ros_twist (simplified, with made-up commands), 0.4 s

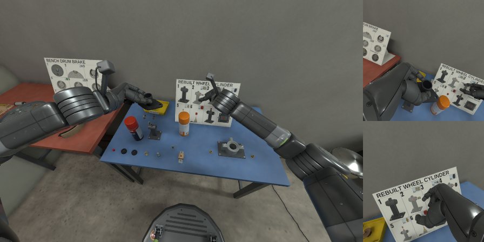R 668 -35 208, 44 58 -68, 81 -59 1, 26, tips 15 18 124, 15 75 126, 6 43 74, -10 40 66, -22 39 59. L 509 195 314, 44 -63 -64, -82 -57 0, 15, tips 15 -25 124, 15 -65 125, 6 -45 63, -10 -43 56, -22 -42 51. Base. Head 7 40. Camera 161 14 612, 63 9 -77, 12 -99 -2

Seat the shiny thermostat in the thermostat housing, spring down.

right_twist: {linear: {x: -0.083, y: -0.119, z: -0.005}, angular: {x: 0.02, y: 0.00, z: -0.02}}
right_gripper: {position: 0.026}
right_thumb: {thumb_x: 0.000, thumb_y: 0.000, thumb_z: 0.000}
right_index: {index_x: 0.000, index_y: 0.000, index_z: 0.000}
right_middle: {middle_x: 0.000, middle_y: 0.000, middle_z: 0.000}
right_ring: {ring_x: 0.000, ring_y: 0.000, ring_z: 0.000}
right_little: {little_x: 0.000, little_y: 0.000, little_z: 0.000}
left_twist: {linear: {x: 0.000, y: -0.005, z: 0.001}, angular: {x: 0.00, y: 0.00, z: 0.00}}
left_gripper: {position: 0.000}
left_thumb: {thumb_x: 0.000, thumb_y: 0.000, thumb_z: 0.000}
left_index: {index_x: 0.000, index_y: 0.000, index_z: 0.000}
left_middle: {middle_x: 0.000, middle_y: 0.000, middle_z: 0.000}
left_ring: {ring_x: 0.000, ring_y: 0.000, ring_z: 0.000}
left_little: {little_x: 0.000, little_y: 0.000, little_z: 0.000}
cmd_vel: {linear: {x: 0.000, y: -0.002}, angular: {z: -0.001}}
head: {pan: 0.00, tilt: 0.00}
